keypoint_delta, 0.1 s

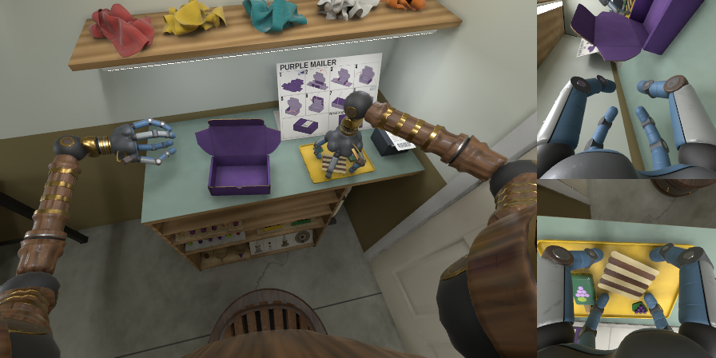R 265 760 564, 0 100 0, -87 0 49, 113, tips 0 -67 179, 66 0 178, 0 66 178, -66 0 179. L -361 653 586, 86 32 41, 24 46 -85, 58, tips 0 39 179, 39 0 179, 0 -38 179, -39 0 179. Base. Head -7 57. Camera 1642, 0 84 54, 100 0 0

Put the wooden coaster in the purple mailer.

R500501500494500503505500497t500505500i495500500m500495500r505500500 L500500500501502496499498504t500500500i500500500m500500500r500500500 B500500500
